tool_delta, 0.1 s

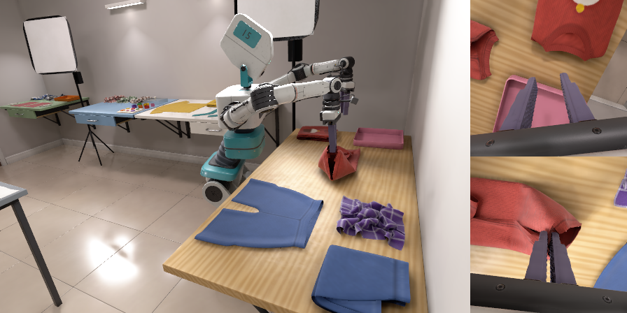R 371 459 1121, 5 100 -8, -47 -5 -88, 6. L 568 425 1570, 0 100 0, -2 0 100, 38. Base. Camera 1369, -3 38 92, 100 8 0

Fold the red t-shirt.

R502479481500499500501 L500500500 B500500500
